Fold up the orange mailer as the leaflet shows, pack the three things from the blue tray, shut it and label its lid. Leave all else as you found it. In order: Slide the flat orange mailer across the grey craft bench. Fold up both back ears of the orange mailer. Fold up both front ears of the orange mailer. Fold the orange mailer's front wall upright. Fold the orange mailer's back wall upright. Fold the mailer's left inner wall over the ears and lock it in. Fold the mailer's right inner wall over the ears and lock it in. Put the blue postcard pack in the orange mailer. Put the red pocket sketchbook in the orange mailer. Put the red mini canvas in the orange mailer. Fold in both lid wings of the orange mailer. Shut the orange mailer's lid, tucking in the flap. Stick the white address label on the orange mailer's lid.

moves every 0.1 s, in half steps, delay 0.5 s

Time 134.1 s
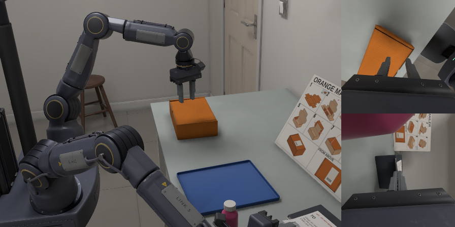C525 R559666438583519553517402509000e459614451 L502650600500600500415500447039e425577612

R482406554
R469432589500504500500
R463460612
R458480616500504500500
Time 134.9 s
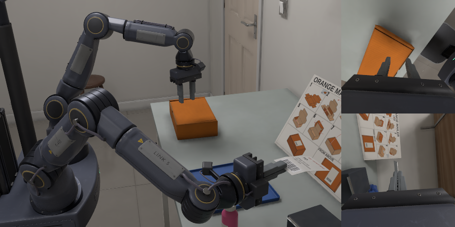C525 R553628451585500552500400500000e446593457 L502650600500600500415500447039e425577612

R458500618500504500500
R455502622500504500500
R456504620500504500500
R458508620500504500500
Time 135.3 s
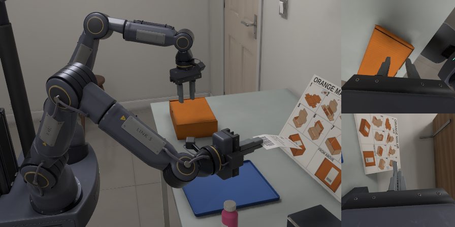C525 R544627476587500549500400500000e434580465 L502650600500600500415500447039e425577612

R458510616500506500500
R458514620
R458518616500504500500
R461522612500506500500
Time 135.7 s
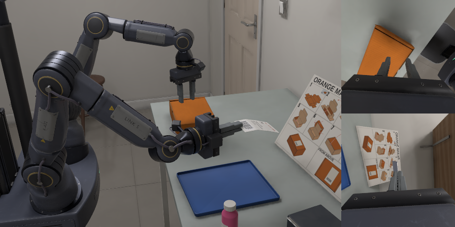C525 R535627501589500546500400500000e426575469 L502650600500600500415500447039e425577612

R458526616500506500500
R458526616500506500500
R459528612500506500500
R458528614 L500498502498496498500
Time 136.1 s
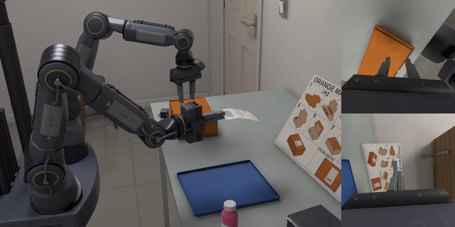C525 R528630523590500543500400500000e426572475 L502650600500600500415500447039e425577612

R461526612500504500500 L510498519497476492500
R458526614500506500500 L522500537494452485500
R459528612500506500500e518530601 L529500546492440483500
R458530616500504500500e514536602 L531500548490438483500
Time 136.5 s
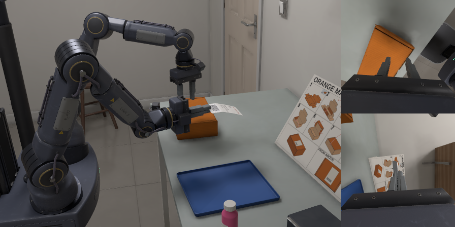C525 R518636551592500539500400500000e433573489 L502650600500600500415500447039e425577612

R458528614500504500500e504540601 L529498546490438481500
R458526614500504500500e496542598 L527498547492440481500
R461530612500504500500e493548594 L527498547492440481500
R465534607500504502500e491552590 L529500548492438483500
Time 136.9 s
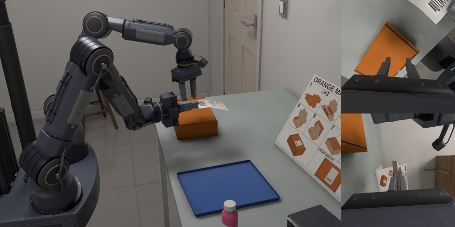C525 R510642575593500536500400500000e438576509 L505650605507600498430504429039e424576613

R471534591502500504500e492546568 L531500544492438481500
R485528557502500504500 L527498543492444483500
R493518529 L515498526495464489500
R497504510500498502500
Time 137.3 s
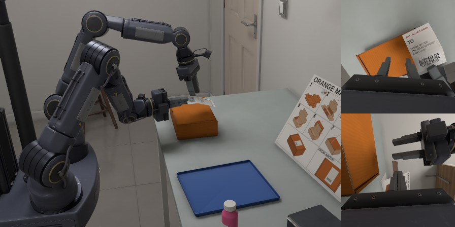C525 R501648599595500533500400500000e439584530 L511650615521598498468505405039e422576615

hold
L498498498
hold
hold
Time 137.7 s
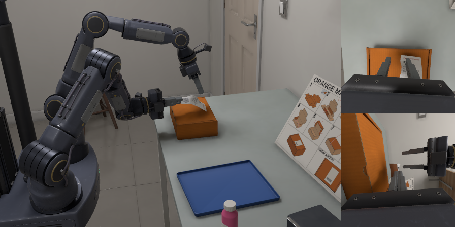C525 R497656616595503531503400500000e437594545 L517650625533594503511500401039e422576614

R500498496
R501498494
hold
hold
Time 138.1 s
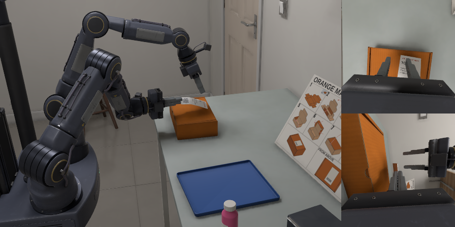C525 R497656616595504531504400500000e437595546 L517650626533594504513500401039e422576614

hold
R492512499500496504500 L500518486
R488526503499492508500 L501538474500500498500
R488530503499490508500 L502548466
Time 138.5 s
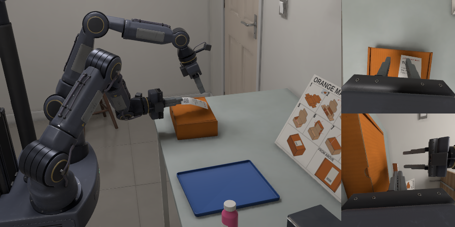C525 R497656616595504532504400501000e437594546 L517650626533594504512500401039e422576614

R490526503499490506500 L500544468
R492518501500494504500 L499534476
R496512500500496504500 L500526482500502500500
L499522490
R498500498 L498528496
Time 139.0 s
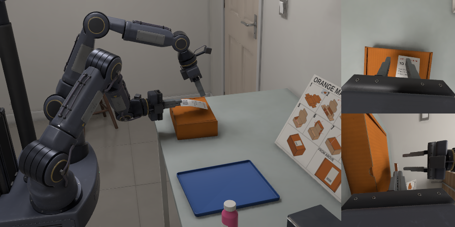C525 R496658616594506533505400501000e438595546 L518653624533594504512500401039e423576613

L498532500
L498532500
L498518498
hold
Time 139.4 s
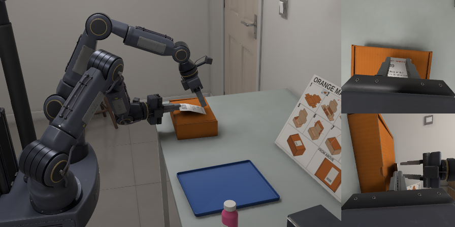C525 R495663617592510539510401502000e439595546 L518662618534594504512500401039e426577611

hold
R494496499500500498512
hold
hold
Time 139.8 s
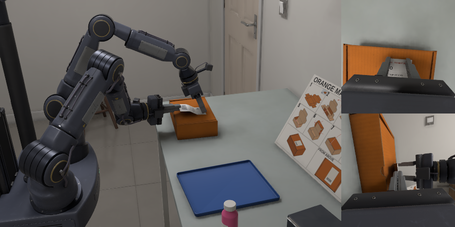C525 R495663617591511539511401502000e439595545 L518668618534594504512500401039e428578611

R496494500
hold
hold
R483496492
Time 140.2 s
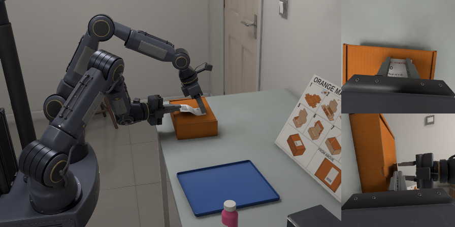C525 R495664617591511539511401502000e439596545 L518668618534594504512500401039e428578611

R452492478
R440486459
R451482438e488464468
R467480422e495462455 L492502497
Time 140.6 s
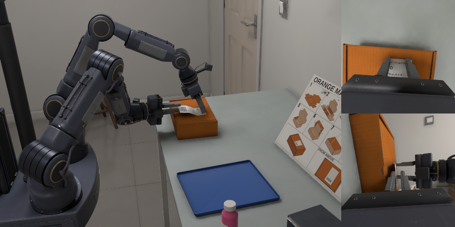C525 R495663617591510539510401502012e439595545 L518668618534594504512500401039e428578611

R474478414e494460449 L480486496
R476476415e492462451 L461478493
R474476416e490464450 L446480494
R480482433 L453496492
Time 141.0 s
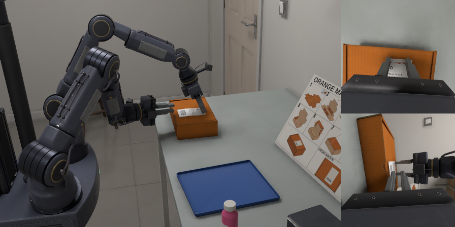C525 R487662613591510539510401502012e436592544 L518668618535594504512500401039e428578611

R490492467 L474510495
L494518499
L498522500
L494506497
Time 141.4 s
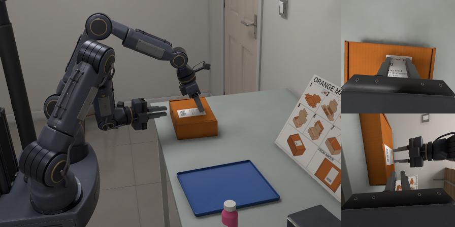C525 R481658596591510540510401502012e434584534 L514666617534594504512500401039e424576612

L484484496
L468474494
L453480492
L454498495
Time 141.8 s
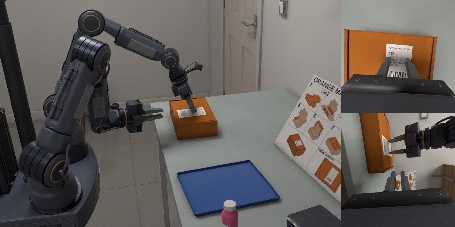C525 R478655588591510539510401502012e433580529 L508668617534594504512500401039e420574612

L474512497
L492518499
L498522498
L498496502
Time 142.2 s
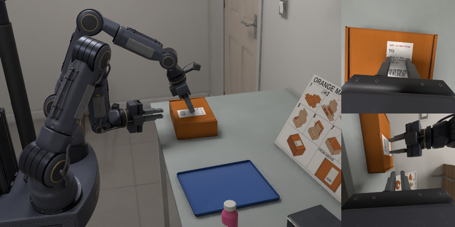C525 R478656588591510539510401502012e433580529 L505666616534594504512500401039e417573613

L493452507
L489424521
L479422538
L472430553
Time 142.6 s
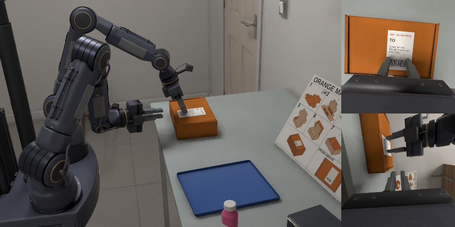C525 R478656588591510539510401502012e433580529 L499668616534594504512500401039e413571613

L471430561
L476448548
L487474523
hold
